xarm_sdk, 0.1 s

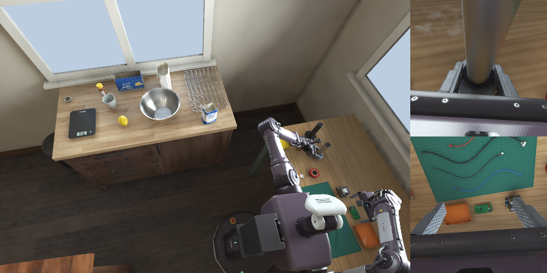R 439 66 265, 0 0 -100, 0 100 0, 110. L 505 482 24, 79 -21 -57, -26 -97 0, 49. Base. Camera -395 -54 1427, 8 47 -88, 99 -13 3
right.set_servo_cartesian([438.6, 65.8, 264.9, -179.9, -0.1, -180.0])
right.set_gripper_position(850)
left.set_servo_cartesian([505.0, 481.7, 24.0, -180.0, -55.3, -15.0])
left.set_gripper_position(380)
base.move(0.0, 0.0, 0.0)

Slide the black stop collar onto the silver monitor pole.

right.set_servo_cartesian([438.8, 65.8, 264.9, -179.9, 0.0, -180.0])
left.set_servo_cartesian([503.7, 480.8, 20.8, -180.1, -55.3, -14.9])
left.set_gripper_position(619)
